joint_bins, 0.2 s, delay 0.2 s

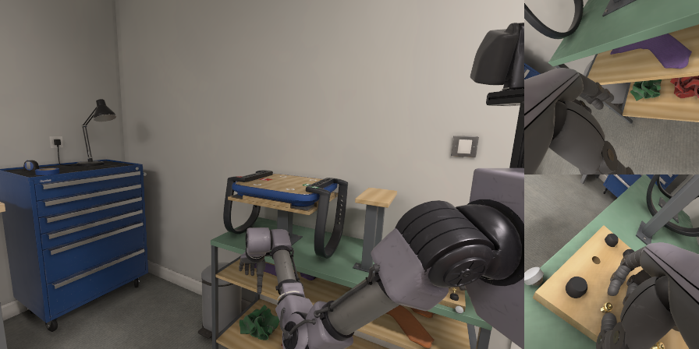R joints 11 12 120 41 -100 -33, 465 -233 730, 0 0 -100, 61 79 0, 11, tips 16 28 108, 22 65 110, 5 43 74, -11 40 66, -27 37 60. L joints 24 24 90 24 -77 0, 592 425 726, 0 0 -100, -100 0 0, 96, tips 15 12 123, 26 -105 124, 5 -106 125, -16 -106 122, -40 -102 103. Torso joints 273. Base. Camera -322 545 1263, 98 -14 -17, -14 -99 2

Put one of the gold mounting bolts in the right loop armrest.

129 127 127 127 128 127 30 128 128 128 128 128 128 128 128 128 128 128 128 128 128 128 129 128 127 128 128 128 255 128 128 128 128 128 128 128 128 128 128 128 128 128 128 128 128 128 128 128
